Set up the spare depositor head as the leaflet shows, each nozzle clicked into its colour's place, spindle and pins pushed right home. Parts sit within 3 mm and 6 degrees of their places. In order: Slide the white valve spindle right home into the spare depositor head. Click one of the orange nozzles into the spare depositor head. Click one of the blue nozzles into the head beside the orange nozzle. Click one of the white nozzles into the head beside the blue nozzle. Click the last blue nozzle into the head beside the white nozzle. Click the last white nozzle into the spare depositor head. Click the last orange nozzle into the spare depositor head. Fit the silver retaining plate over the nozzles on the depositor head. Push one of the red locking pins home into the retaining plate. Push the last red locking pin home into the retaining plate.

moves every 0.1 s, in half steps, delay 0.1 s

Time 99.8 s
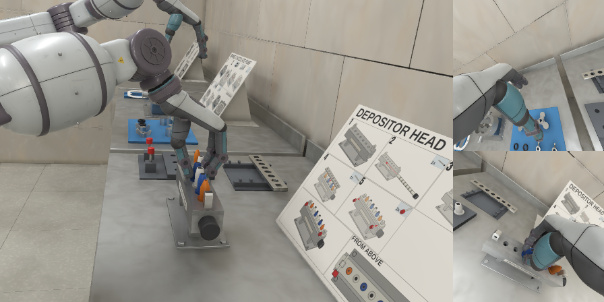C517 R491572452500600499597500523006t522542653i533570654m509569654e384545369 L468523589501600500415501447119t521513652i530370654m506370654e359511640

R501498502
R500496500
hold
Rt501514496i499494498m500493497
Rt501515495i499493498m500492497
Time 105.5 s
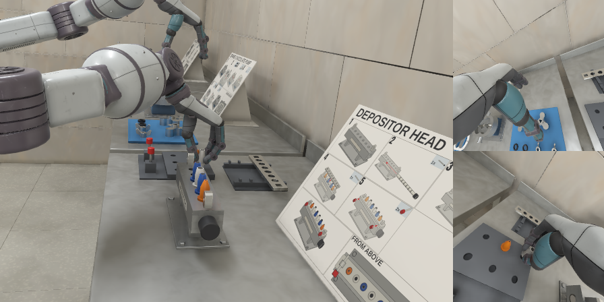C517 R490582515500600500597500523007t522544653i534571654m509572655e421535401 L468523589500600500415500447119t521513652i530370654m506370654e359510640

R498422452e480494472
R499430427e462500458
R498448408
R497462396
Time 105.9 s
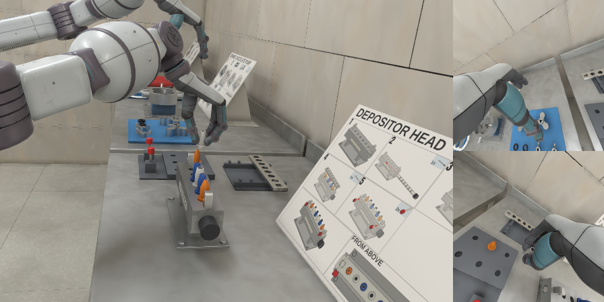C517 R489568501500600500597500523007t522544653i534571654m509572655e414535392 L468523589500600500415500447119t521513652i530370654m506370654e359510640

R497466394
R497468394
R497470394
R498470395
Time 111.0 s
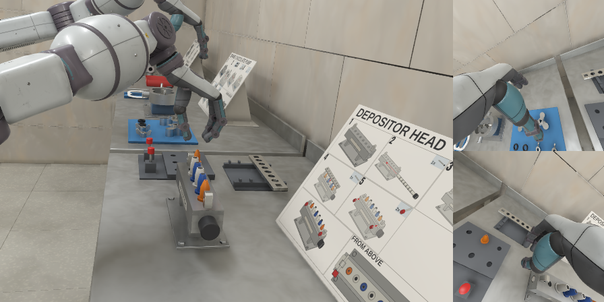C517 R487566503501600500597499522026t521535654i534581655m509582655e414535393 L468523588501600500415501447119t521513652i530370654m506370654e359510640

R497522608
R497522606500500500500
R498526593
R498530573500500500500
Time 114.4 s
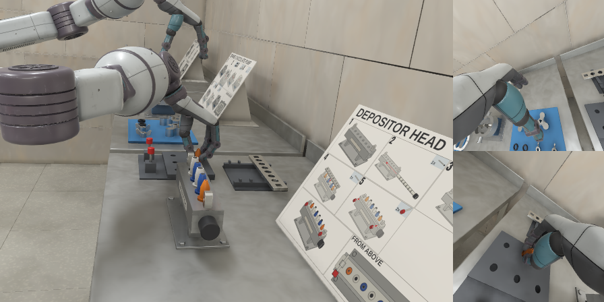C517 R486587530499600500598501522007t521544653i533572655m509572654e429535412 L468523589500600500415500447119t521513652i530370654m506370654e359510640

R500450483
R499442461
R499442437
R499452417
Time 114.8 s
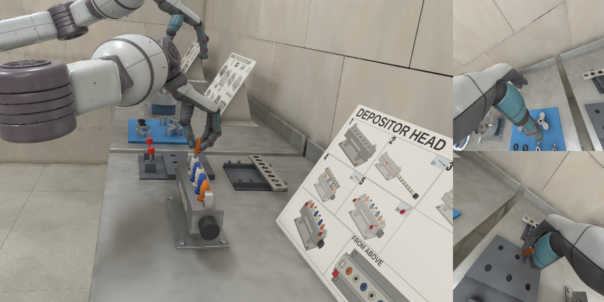C517 R487576525500600500598500522007t521544653i533572655m509572654e425533407 L468523589500600500415500447119t521513652i530370654m506370654e359510640

R501462403
R500466401
R500466401
R500466401
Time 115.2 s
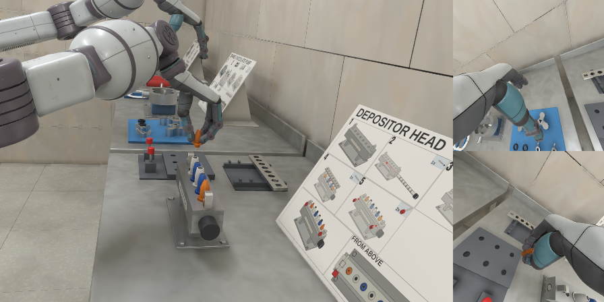C517 R487568504500600500598500522007t521544653i533572655m509572654e413534392 L468523588500600500415501447119t521513652i530370654m506370654e359510640

R500466401
R501466403
R500468404
R500474404
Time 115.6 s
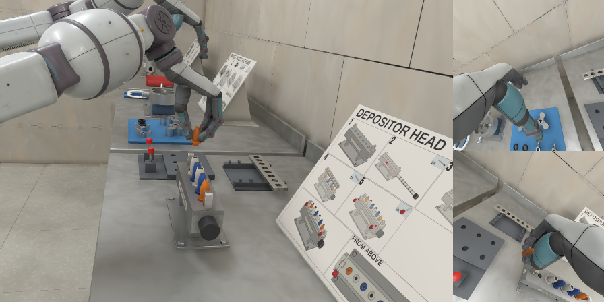C517 R487561483500600500598500522007t521544653i533572655m509572654e402538381 L468523589501600500415501447119t521513652i530370654m506370654e359510640

R500496418
R501530443
R501546470
R502540489
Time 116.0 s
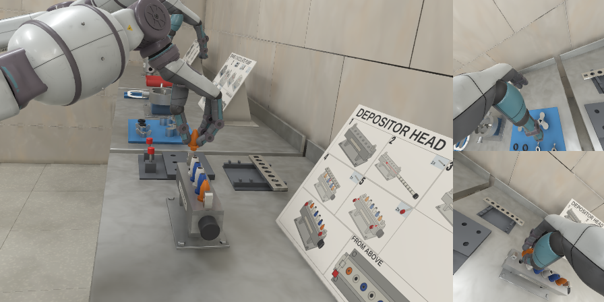C517 R487562468499600500597501522007t521544653i533572655m509572654e393542375 L468523588501600500415501447119t521513652i530370654m506370654e359510640

R502524499e492498496
Re497496500
R498502501
hold
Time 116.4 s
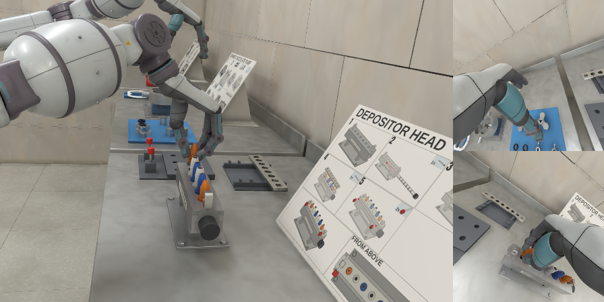C517 R487567467499600500598501522007t521544653i533572655m509572654e392542374 L468523589501600500415501447119t521513652i530370654m506370654e359510640

hold
R500506500503500498500t502518494i499490496m500492496
R499512498505500496500t502519493i498489496m500491496
R498514497505500496500t502520493i498489496
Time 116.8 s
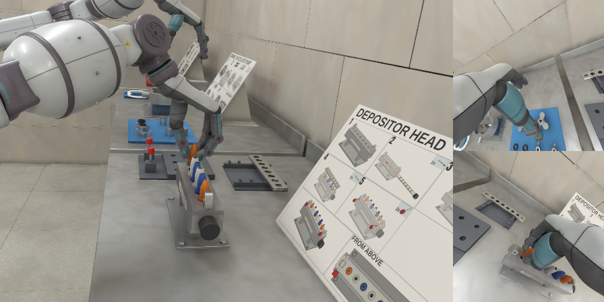C517 R487568467500600501598499522007t521544653i534571655m509572654e391543373 L468523589500600500415500447119t521513652i530370654m506370654e359510640

R499514498505500496500
R500518500
R502520499
R502522499e492496496 Le499500498
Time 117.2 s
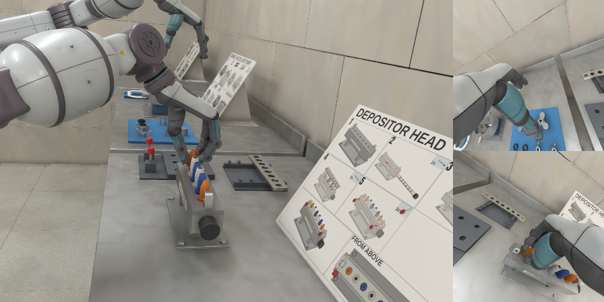C517 R487571467502600504597497522006t521544653i534571655m509572654e389544372 L468523588501600500415501447119t521513652i530370654m506370654e359510640

R502530499
R503536500
R503536500
R502536499
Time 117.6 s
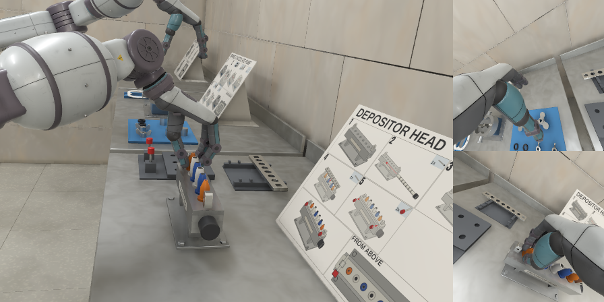C517 R487572467503600504597496522006t521544653i534570655m509572653e388543371 L468523589501600500415501447119t521513652i530370654m506370654e359510640

hold
hold
hold
R503526500
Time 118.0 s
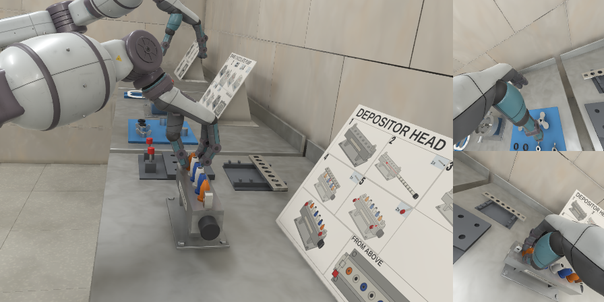C517 R487573467504600504597495522006t521545653i534570655m509572653e388543371 L468523589501600500415501447119t521513652i530370654m506370654e359510640

R503516500
R503506500
R503498500
R502498499
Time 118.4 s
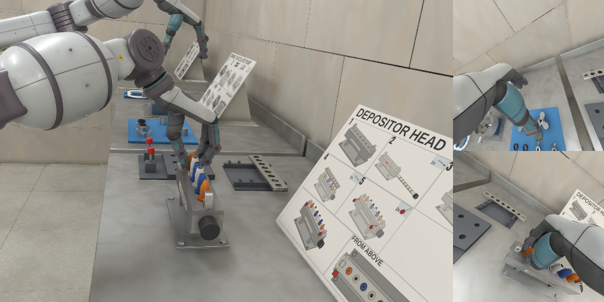C517 R487572467502600503597497522007t521544653i534571655m509572654e388543372 L468523589500600500415501447119t521513652i530370654m506370654e359510640

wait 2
R503498500t501510497i499495498m499495498
R503496500t500499500i500499500m500499500
Ri500501500m500501500
R500492500i500501500
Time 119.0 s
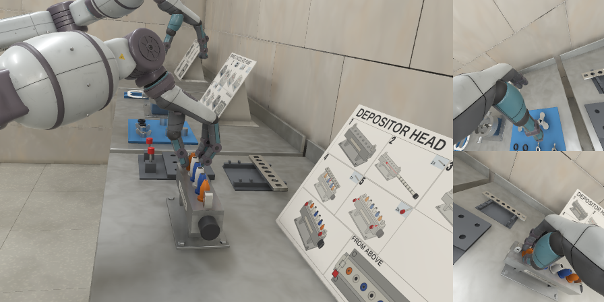C517 R487572467502600504597497522009t521542653i534571655m509572654e388543372 L468523589500600500415501447119t521513652i530370654m506370654e359510640

R500482500t500501500i500501500m500502500
R500468500t500500499i500501500
R504450505t500496500i500505500m500505500
R512440513t500492500i500510500m500508500
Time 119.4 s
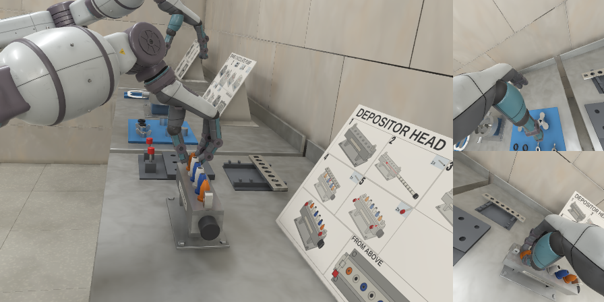C517 R487567467502600504598497522011t521542653i534573655m509574654e390543373 L468523588500600500415501447119t521513652i530370654m506370654e359510640

R535462539t500489500i500512500m500511500
R556496563499502498500t500489500i500512500m500512500
R567518575t500489500i500511500m500512500
R569524576t500489500i500511500m500512500
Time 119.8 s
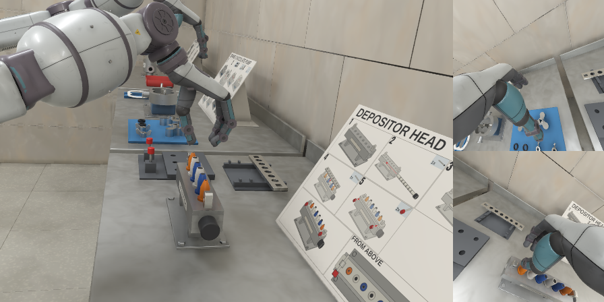C517 R496561477503600504598497521036t521530653i534586655m509587654e403538382 L468523588501600500415501447119t521513652i530370654m506370654e359510640

R568526574499500498500t500490500i500509500m500509500e568484560
R567526575e567490563
R567526575498502497500e565490566
R568526577e560490570
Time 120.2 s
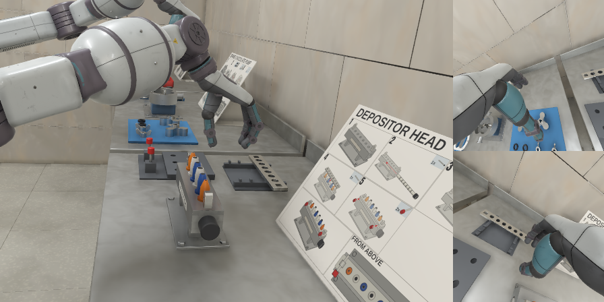C517 R510566493502600503598497521057t521519653i534596655m509597654e417534396 L468523588500600500415501447119t521513652i530370654m506370654e359510640

R568528577e557492572
R568528574500502497500e554496575
R568526574e549496575
R564528572499502496500e548498577 Le504508499
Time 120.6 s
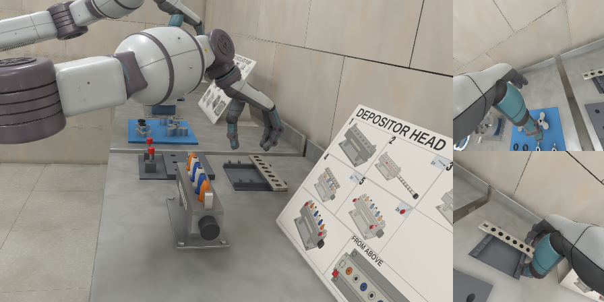C517 R525571509503600502598497520058t521519653i534597655m509597654e429533413 L468523589500600500415501447119t521513652i530370654m506370654e359510640

R554532562e539504568
R541536547
R525534524
R507526507
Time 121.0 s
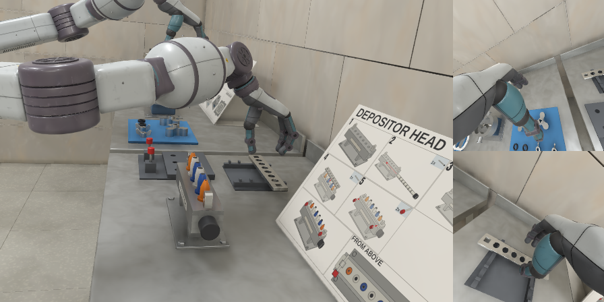C517 R535578521504600501598496519058t521519653i534597655m509597654e436534424 L469523589500600500415500447119t521513652i530370654m506370654e359511639

R499518498
hold
hold
hold
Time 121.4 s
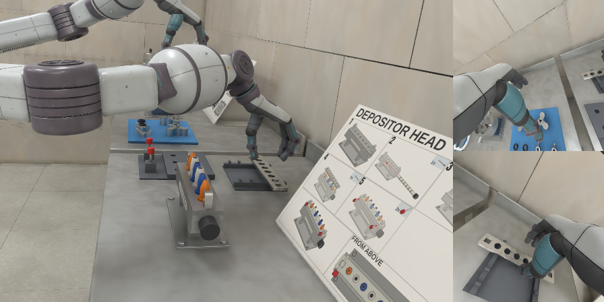C517 R535581521505600501598495519058t521519653i534597655m509597654e435534424 L468523588501600500415501447119t521513652i530370654m506370654e359511639

hold
R499512498t500503500i500497500m500498500
R499524498t500504500i499498500m500499500
R499538498t501509499i499496499m500497499
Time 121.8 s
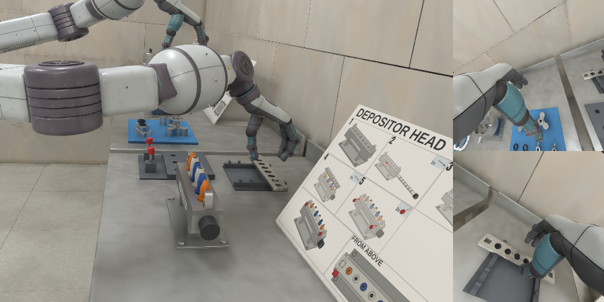C517 R535583521505600501598495519056t521520653i534596655m509597654e435535424 L468523589500600500415501447119t521513652i530370654m506370654e359511639

R498542501499500498500t500501500i500499500m500498500
R498538501
R498526501
R500514500
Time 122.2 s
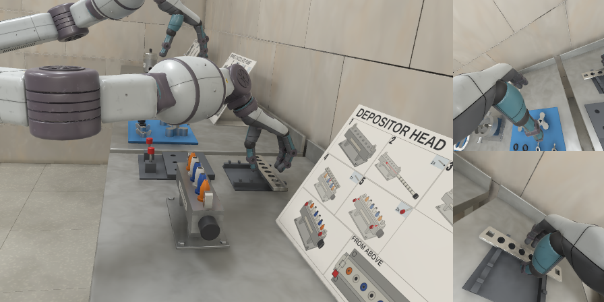C517 R535591521506600501598494519051t521523653i534594655m509595654e435537423 L468523589500600500415500447119t521513652i530370654m506370654e359511639

hold
hold
hold
Rt500503500i500495500m500497500
Rt500504500i500494500m500495500
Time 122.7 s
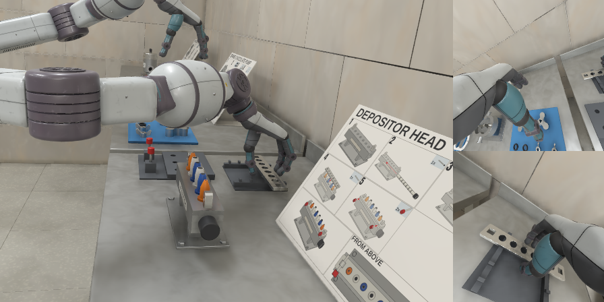C517 R535592521506600501598494519051t521522653i534593655m509594654e435537423 L468523589500600500415501447119t521513652i530370654m506370654e359511639

Rt500504500i500494500
Rt500504500i500494500m500495500
Rt500504500i500494500m500495500
Rt500504500i500497500
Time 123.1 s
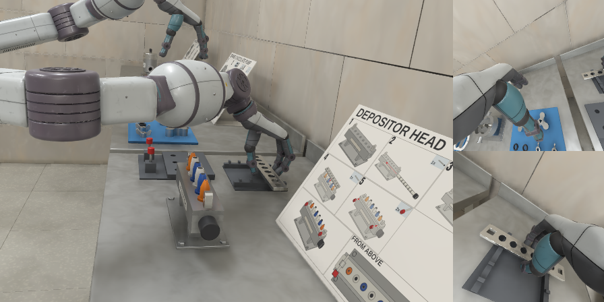C517 R535592521506600501598494519039t521527653i534586655m509588654e435537423 L468523589500600500415500447119t521513652i530370654m506370654e359511639

Rt500499500i500500499m500495500
Rt500499500m500495500
Rt500506499i499495499m500498499
Rt501517497i499490499m499495498
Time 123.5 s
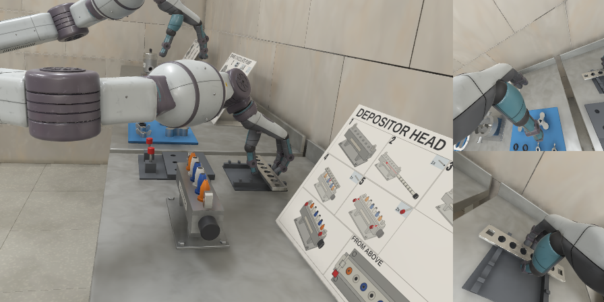C517 R535592521506600501598494519038t521526653i534585654m509584655e435537423 L468523589500600500415500447119t521513652i530370654m506370654e359511639

Rt502527493i498486497m499492496
Rt503527493i498486496m499490496
R502492499t503527493i498485496m500489496
R500476497e500502500
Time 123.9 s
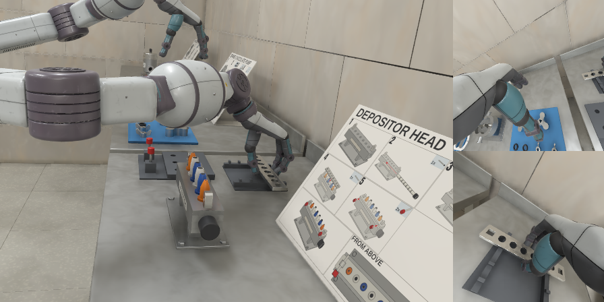C517 R535592521505600501598494519034t521529653i533583655m509584654e435537423 L468523589500600500415500447119t521513652i530370654m506370654e359511639

R496454495
R489434485
R478424469
R467428447
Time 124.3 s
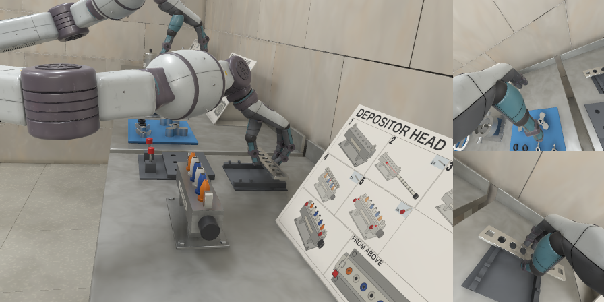C517 R533580518506600501598494519034t521529653i534583655m509584654e433534420 L469523589500600500415500447119t521513652i530370654m506370654e359511640

R457446430
R450464417
R447472413500498503500e447512420 Le500498500
R446474411
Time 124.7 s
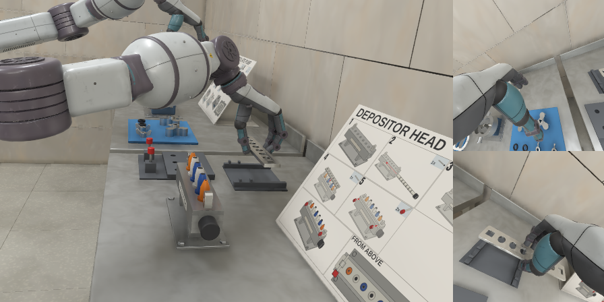C517 R523572501506600501598494520034t521529653i534583655m509584654e424534404 L469523588500600500415500447119t521513652i530370654m506370654e359511640

R446474411
R446474411
R446472411500498500500
R446474411
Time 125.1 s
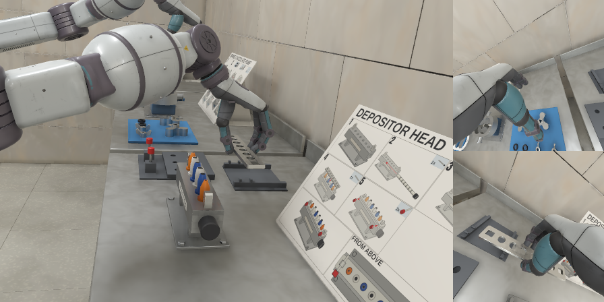C517 R512566482506600501598494520034t521529653i534583655m509584654e410536389 L469523589500600500415500447119t521513652i530370654m506370654e359511640

R445474409
R446474411
R446474411500498503500
R446474411
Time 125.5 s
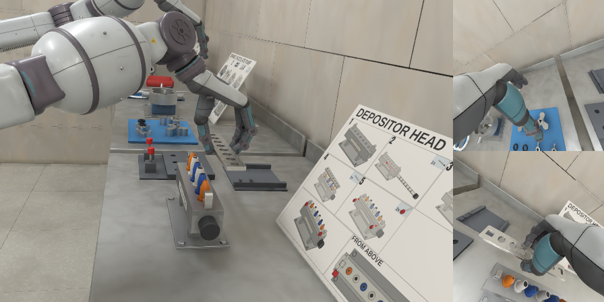C517 R500562463506600501598494521034t521529653i534583655m509584654e395541376 L468523588500600500415500447119t521513652i530370654m506370654e359511640

R452480419
R458494432e443518465
R473510455e454510474
R488522479
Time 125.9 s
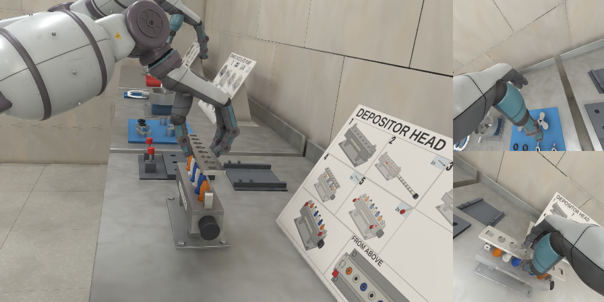C517 R492561448506600501597494522034t521529653i534583655m509584654e382545369 L468523588501600500415501447119t521513652i530370654m506370654e359510640

R498520497
R501508502
hold
hold
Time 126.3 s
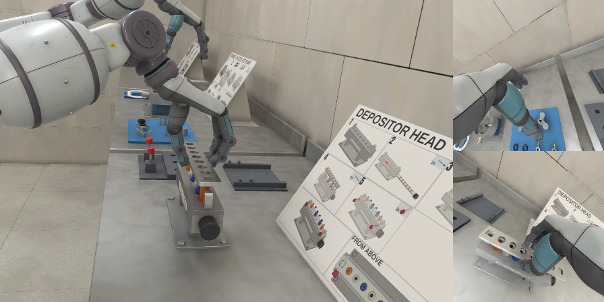C517 R492564448505600501597495522034t521529653i534583655m509584654e381545368 L469523589500600500415500447119t521513652i530370654m506370654e359511640

hold
hold
R501500502503500500500
R504502502
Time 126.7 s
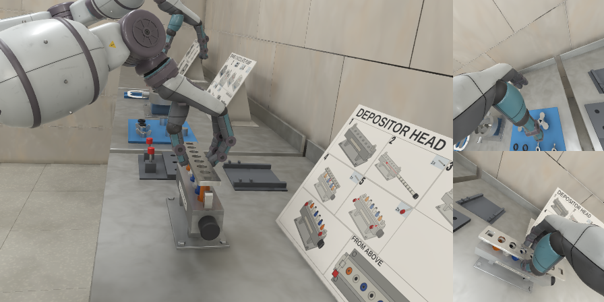C517 R492564448505600502597495522034t521529653i534583655m509584654e381545368 L468523589500600500415500447119t521513652i530370654m506370654e359511640

R503504500503500500500
R501506502
R500508500
R500506500
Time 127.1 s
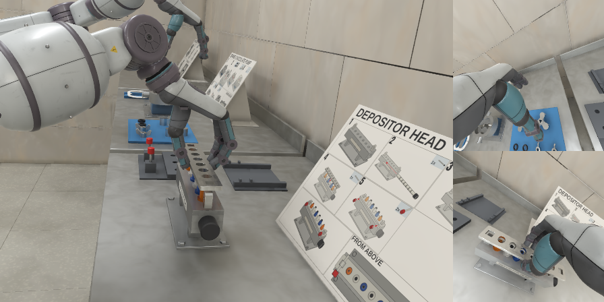C517 R492566448505600503598495522034t521529653i534583655m509584654e381546368 L468523588500600500415500447119t521513652i530370654m506370654e359511640

R500502500
hold
hold
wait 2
R498496501
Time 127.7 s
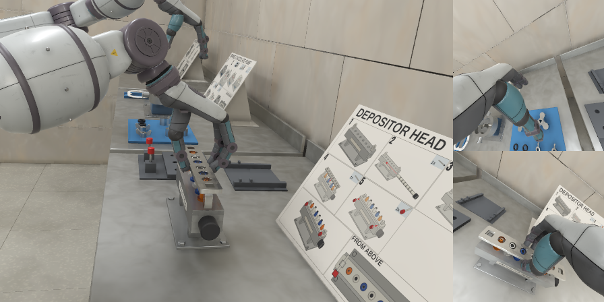C517 R492567448505600503598495522034t521529653i534583655m509584654e381546368 L469523588500600500415500447119t521513652i530370654m506370654e359511640

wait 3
R497494500501502502500
hold
R500496500500502500500
hold
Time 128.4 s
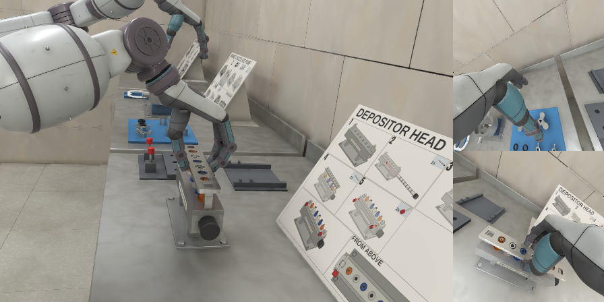C517 R492566448504600503598495521034t521529653i534583655m509584654e381546368 L468523588500600500415500447119t521513652i530370654m506370654e359511640

hold
R498496501
Rt504527493i498485496m499490497
hold
R498498501
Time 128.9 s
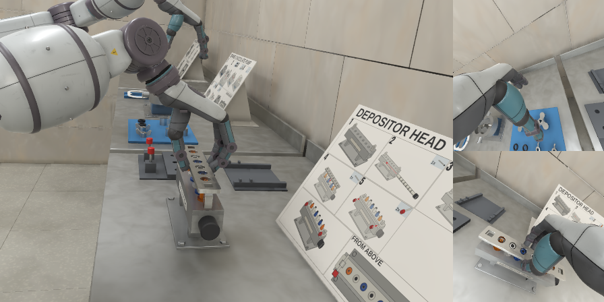C517 R492566448504600503598495520034t521529653i534583655m509584654e381546368 L468523588500600500415500447119t521513652i530370654m506370654e359511640

R498500501
R500502500499498498500
R500504500
R500508500500500500500
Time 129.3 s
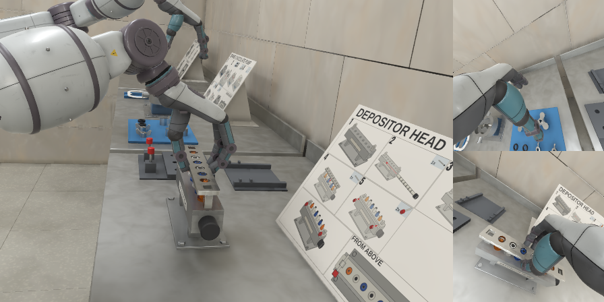C517 R492567448505600503598495521034t521529653i533583655m509584654e381546368 L469523589500600500415500447119t521513652i530370654m506370654e359511640

R498514501
R500524500
R500530500
R500536497t503526493i499485496m499489496
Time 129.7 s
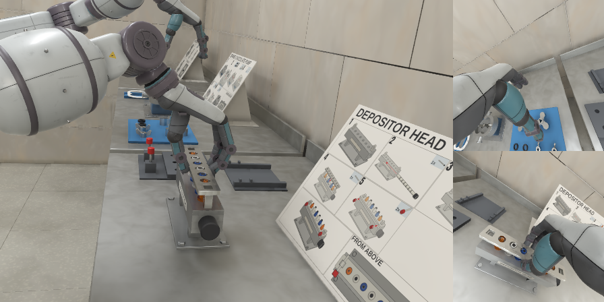C517 R492568449506600503598494521034t521529653i533583655m509584654e380546368 L468523589501600500415501447119t521513652i530370654m506370654e359511640

R500534497
R500514500
hold
hold
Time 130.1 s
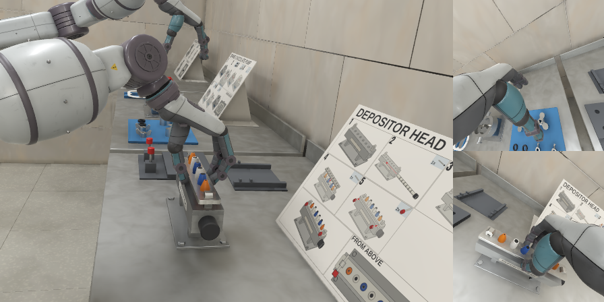C517 R492573448504600503598495521034t521529653i534583655m509584654e379547367 L469523588500600500415500447119t521513652i530370654m506370654e359511640

R500500500t502520495i498489497m500492497
Rt501507499i499496499m500497499
Rt500499500i500501500m500501500
hold
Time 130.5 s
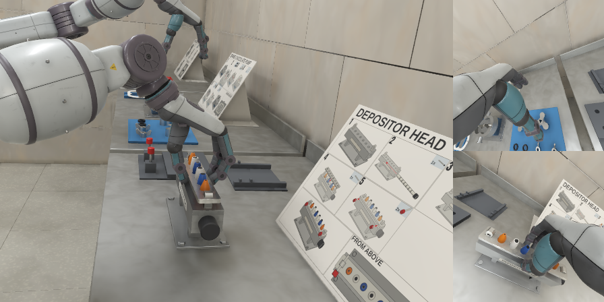C517 R492573448504600503598495521035t521529653i534584655m509585654e379547367 L468523589500600500415500447119t521513652i530370654m506370654e359511640

R498498501t500499500i500501500m500501500
hold
Rt500497500i500502500m500503500
Rt500494500i500508500m500507500
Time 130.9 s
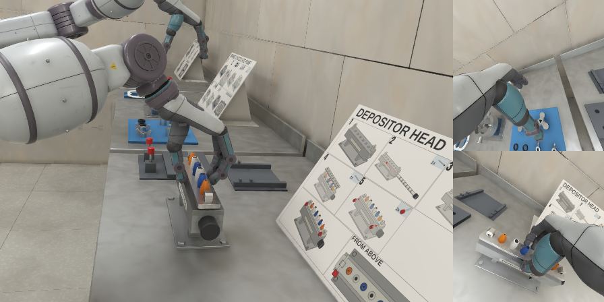C517 R492573448505600503598495521039t521527653i534586655m509587654e379547367 L468523589500600500415500447119t521513652i530370654m506370654e359511640

Rt501491500i500512499m500510500
Rm500509500
Rt500497500i500505500m500505500
hold
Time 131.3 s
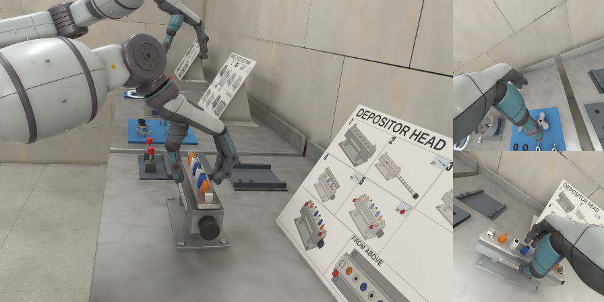C517 R492573448505600503598495521058t521519653i534598655m509597654e379547367 L468523589500600500415500447119t521513652i530370654m506370654e359511640

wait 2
R500498500
R500494500
R500486500
R500472500
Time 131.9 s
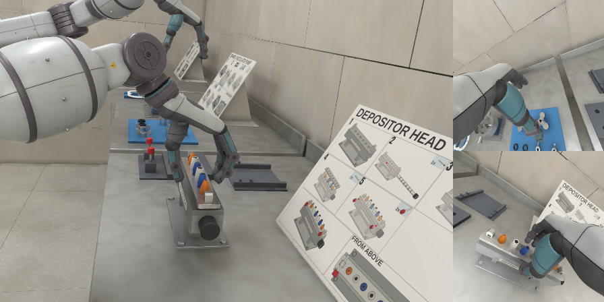C517 R492571448505600503598495521058t521519653i534597655m509597654e380546367 L468523589500600500415500447119t521513652i530370654m506370654e359511640

R500456500
R500442500
R500438500
R500452500
